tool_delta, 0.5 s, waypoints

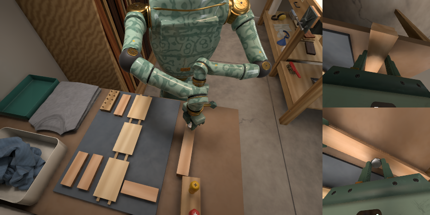R 122 695 409, 0 100 -1, 44 0 -90, 30. L 162 728 565, -9 93 -35, 97 0 -25, 50. Base. Camera 1569, -3 80 60, 100 3 0

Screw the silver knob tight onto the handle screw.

R500500501500500500470 L499500500500500500490 B500500500
